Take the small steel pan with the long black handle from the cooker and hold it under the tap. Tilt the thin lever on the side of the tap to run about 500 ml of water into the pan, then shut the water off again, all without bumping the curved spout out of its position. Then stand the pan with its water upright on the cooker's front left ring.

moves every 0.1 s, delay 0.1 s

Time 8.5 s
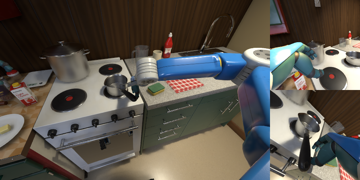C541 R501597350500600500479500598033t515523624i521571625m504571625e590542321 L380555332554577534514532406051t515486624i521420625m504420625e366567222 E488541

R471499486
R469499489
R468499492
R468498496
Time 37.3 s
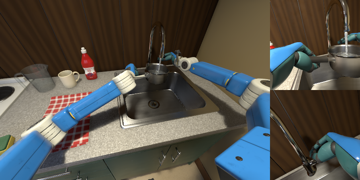C541 R545585429416537540539491592000t516539623i521546623m506560626e605562310 L506586378543574552536538415000t514461623i521453624m505453622e425590294 E488541

L500496497t509479492m500503499
hold
hold
hold
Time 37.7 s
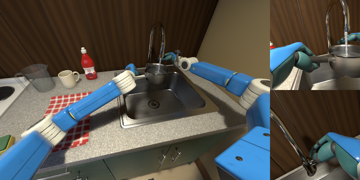C541 R545585429416537540539491592000t516539623i521546623m506560626e605562310 L506586378543574552536538415000t514461623i521453624m505454622e425590294 E488541

hold
hold
hold
Lt510478491
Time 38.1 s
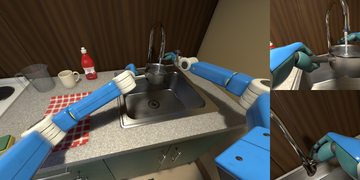C541 R545585429416537540539491592000t516539623i521546623m506560626e605562310 L506586378543574552536538415000t514461623i521454624m505454622e425590294 E488541

hold
hold
Rt511518493
hold
